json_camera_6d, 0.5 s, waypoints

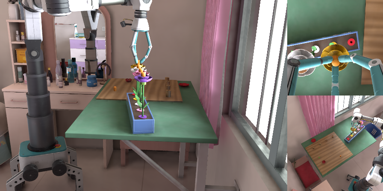R -27 -171 1327, -6 95 32, 56 -23 80, 12, tips 0 -12 199, 12 7 199, -10 6 199. Base. Camera 1253, 2 -96 -28
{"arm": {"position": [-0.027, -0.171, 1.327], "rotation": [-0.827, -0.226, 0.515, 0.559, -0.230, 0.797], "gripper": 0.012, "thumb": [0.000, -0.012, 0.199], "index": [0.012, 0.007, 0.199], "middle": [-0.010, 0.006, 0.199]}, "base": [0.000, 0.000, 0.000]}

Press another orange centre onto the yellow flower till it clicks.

{"arm": {"position": [-0.027, -0.160, 1.331], "rotation": [-0.827, -0.226, 0.515, 0.559, -0.230, 0.797], "gripper": 0.000, "thumb": [0.000, -0.002, 0.196], "index": [-0.002, -0.001, 0.193], "middle": [0.005, -0.001, 0.193]}, "base": [0.000, 0.000, 0.000]}
